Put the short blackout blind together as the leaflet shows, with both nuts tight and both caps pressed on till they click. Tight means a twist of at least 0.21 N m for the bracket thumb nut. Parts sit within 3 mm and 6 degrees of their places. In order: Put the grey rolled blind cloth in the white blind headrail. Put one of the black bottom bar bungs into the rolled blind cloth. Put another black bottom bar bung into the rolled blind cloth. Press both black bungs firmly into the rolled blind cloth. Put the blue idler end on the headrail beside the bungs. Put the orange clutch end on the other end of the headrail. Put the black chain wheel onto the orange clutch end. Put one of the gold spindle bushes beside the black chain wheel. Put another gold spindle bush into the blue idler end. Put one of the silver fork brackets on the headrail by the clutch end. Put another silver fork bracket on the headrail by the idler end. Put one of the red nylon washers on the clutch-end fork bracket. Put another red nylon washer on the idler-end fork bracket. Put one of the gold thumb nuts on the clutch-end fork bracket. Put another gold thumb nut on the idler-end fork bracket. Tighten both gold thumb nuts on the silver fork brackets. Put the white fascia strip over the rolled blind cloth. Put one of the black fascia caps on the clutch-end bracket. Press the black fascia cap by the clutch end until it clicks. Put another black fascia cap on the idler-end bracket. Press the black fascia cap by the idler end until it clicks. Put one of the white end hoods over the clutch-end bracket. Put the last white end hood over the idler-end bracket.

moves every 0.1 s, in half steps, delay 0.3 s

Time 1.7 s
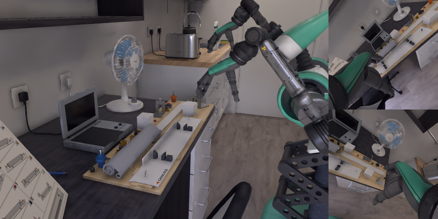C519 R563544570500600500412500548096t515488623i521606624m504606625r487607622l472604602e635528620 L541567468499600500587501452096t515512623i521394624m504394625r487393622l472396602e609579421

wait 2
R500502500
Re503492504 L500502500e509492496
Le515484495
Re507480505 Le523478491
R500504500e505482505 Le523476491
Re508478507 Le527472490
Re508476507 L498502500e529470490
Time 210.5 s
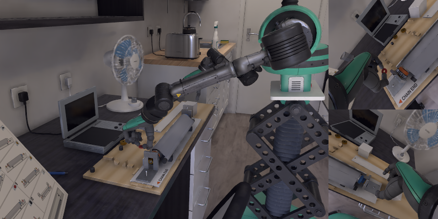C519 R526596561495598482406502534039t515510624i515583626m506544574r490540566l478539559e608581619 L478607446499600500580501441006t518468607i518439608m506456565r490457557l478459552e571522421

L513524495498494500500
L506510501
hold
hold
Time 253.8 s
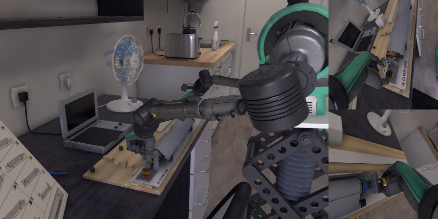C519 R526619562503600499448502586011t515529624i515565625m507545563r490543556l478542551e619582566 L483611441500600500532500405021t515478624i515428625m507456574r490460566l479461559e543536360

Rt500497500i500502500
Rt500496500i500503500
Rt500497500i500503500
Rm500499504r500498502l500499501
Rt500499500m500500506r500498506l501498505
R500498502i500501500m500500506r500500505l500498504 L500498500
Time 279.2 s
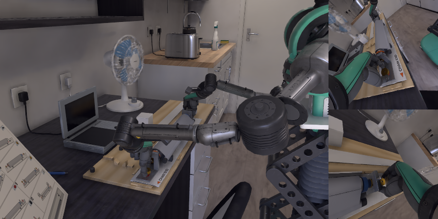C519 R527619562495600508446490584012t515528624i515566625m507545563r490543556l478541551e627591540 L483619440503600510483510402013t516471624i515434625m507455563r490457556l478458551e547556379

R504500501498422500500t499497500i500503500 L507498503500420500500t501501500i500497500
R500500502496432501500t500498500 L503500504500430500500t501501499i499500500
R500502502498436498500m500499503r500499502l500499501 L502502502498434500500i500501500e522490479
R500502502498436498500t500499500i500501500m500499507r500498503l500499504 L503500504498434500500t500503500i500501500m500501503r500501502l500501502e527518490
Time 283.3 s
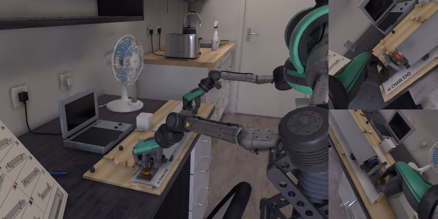C519 R527618562491600498401491487011t514530624i515566625m507545563r490542556l478541551e639575571 L484619441493600505583508445010t517469624i515432625m506456566r490459558l479460553e564557364

R498498498502570500500 L494496501504572499500m500499499r499499499
R498498498502572500500 L495496503504576501500r499498499
R498498498502586500500 L495496503504590501500
R498498498502598500500e429526417 L495496503506602499500
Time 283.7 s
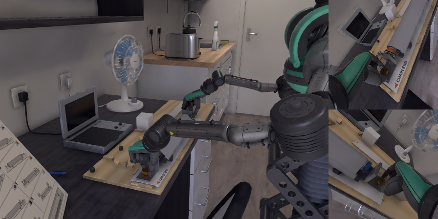C519 R527618562491600503406490534011t516530624i515565625m507545563r489542556l478542551e640584560 L484619440497600508548508412010t517468624i515433625m506455563r490458556l478459551e559551364

R498498498502574500500 L497494505506576499500
L499494506504534499500
R502496500502506500500 Lt497484494i502513496
R502498500
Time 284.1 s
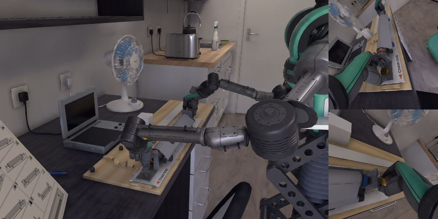C519 R527618562495600508442491581011t516529624i515565625m507545563r489542556l478542551e630591543 L483619439502600510488510401010t517468625i515432625m506455563r490457556l478458551e551557376

hold
Rt500513496i502487496r500501500 Lt499486496i502510497
R502498500500494500500t500505499i501495499 L501494506500496500500t500495499i501504499
R502498500500486500500t500499500i500501500r500499500 L501494506500486500500t501500500i500499500
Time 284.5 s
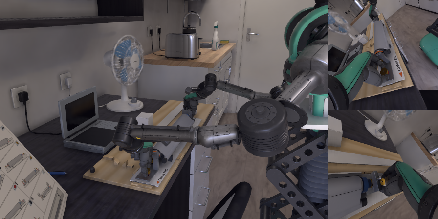C519 R527619562495600509448490585011t516529624i515565625m507545563r489542556l478542551e627591540 L483619439503599510481510402010t516469624i515433625m506455563r490457556l478458551e548558380

R502498502500452500500i500501500r500499500e539488547 L501496504500450500500t500501500i499498500
R502500502498416498500t500498500i500501500 L502498502498414500500t500500499i500497500
R504500501498408498500t500498500i500502500 L505498503498406502500t500500499i500497500e549462424
R504498501498420500500t500494500i500505500m500500501r500500501l500500501 L505498503498418502500t500503500i500496500
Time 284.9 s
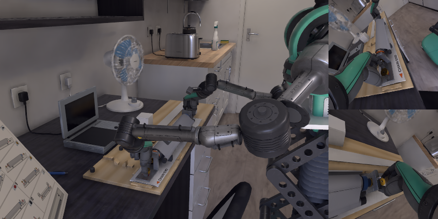C519 R527618562495600508442490581013t516528625i515567626m507545563r490542556l478542551e628591541 L483619440503600509489510401014t517472625i515432625m506455563r490457556l478458551e549557379

R500500502498428500500t499495500i500505500m500499505r500498503l501498504 L502502502498428500500i500498500
R500502502498430500500t499497500m500499506r500499506l500499503 L502504502500430500500t500505500i500501500m500501503r500501502l500501502e524496479
R500500502498432500500i500500499m499500506l500499504 L503500504500430502500t499504500m500501506r501504503l501503503e533530493
R502500502498432498500i500499500m499500506r500500503 L503500505500430502500i500501500r500501505l501502505e541562510
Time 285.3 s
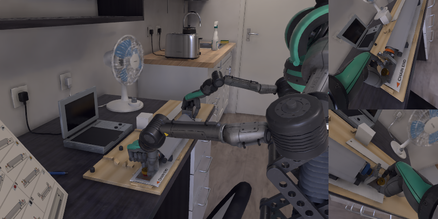C519 R527618562492600504406491534019t516524625i515571626m507545563r490542556l478542551e638585557 L483618440496600508548509412017t517473624i515428625m506455563r490457556l478459551e558551365

R501498504498426498500m500499505r500500502 L500498502498424500500t499501500m500500506r500501503l500501503
R501502506496412499500i500499500m500500502r500500502l501500502 L502502498496408501500m500500505r500499505l500500502e535590548
R499500506496400499500m500500502r500500502e441474523 L500500500496392501500m500500505l500500502
R497498505496392499500r500500502 L500502502496384501500r500499503
